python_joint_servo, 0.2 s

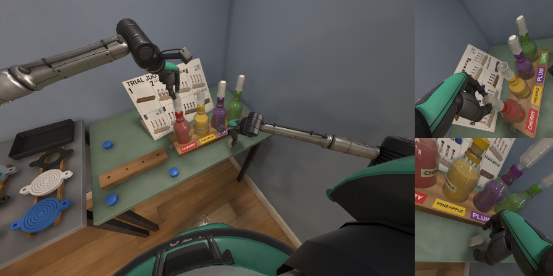R joints 40 62 -62 113 27 -61 64, 477 -239 60, 0 0 -100, 100 -8 0, 32, tips 15 14 124, 15 78 125, 6 44 74, -10 40 66, -21 39 60. L joints 92 26 -84 90 64 -67 43, 565 -17 278, 1 0 -100, -91 42 -1, 8, tips 17 -31 124, 16 -62 125, 6 -45 63, -11 -43 56, -22 -42 51. Torso joints 312. Base. Head -14 48. Camera 102 -19 572, 61 -17 -78, -24 -97 1
right.servo_j([0.707, 1.075, -1.083, 1.972, 0.479, -1.056, 1.118])
right.gripper.move(0.032)
right.move_thumb(0.015, 0.014, 0.124)
right.move_index(0.015, 0.078, 0.125)
right.move_middle(0.006, 0.044, 0.074)
right.move_ring(-0.010, 0.040, 0.066)
right.move_little(-0.021, 0.039, 0.060)
left.servo_j([1.607, 0.448, -1.464, 1.563, 1.117, -1.161, 0.746])
left.gripper.move(0.008)
left.move_thumb(0.017, -0.031, 0.124)
left.move_index(0.016, -0.062, 0.125)
left.move_middle(0.006, -0.045, 0.063)
left.move_ring(-0.011, -0.043, 0.056)
left.move_little(-0.022, -0.042, 0.051)
torso.move(0.312)
base.move(0.000, 0.000, 0.000)
head.move(-0.248, 0.831)

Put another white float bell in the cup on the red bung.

right.servo_j([0.692, 1.053, -1.092, 1.931, 0.456, -1.029, 1.118])
right.gripper.move(0.015)
right.move_thumb(0.015, 0.026, 0.124)
right.move_index(0.015, 0.066, 0.125)
right.move_little(-0.021, 0.039, 0.059)
left.servo_j([1.605, 0.447, -1.464, 1.561, 1.115, -1.159, 0.746])
left.move_thumb(0.016, -0.030, 0.124)
left.move_index(0.016, -0.063, 0.125)
left.move_ring(-0.011, -0.044, 0.055)
head.move(-0.246, 0.831)
